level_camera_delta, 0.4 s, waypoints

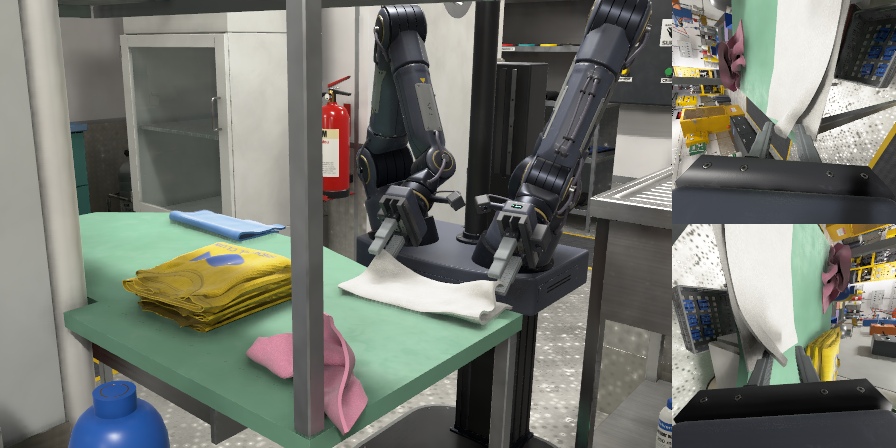R 77 363 1156, -49 57 -66, -34 -82 -46, 32. L 256 362 1030, -48 57 -66, 34 82 46, 32. Base. Camera 1267, 0 26 97, 100 0 0

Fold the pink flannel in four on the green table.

R542489550533500477500 L538490545531501476500 B500500500
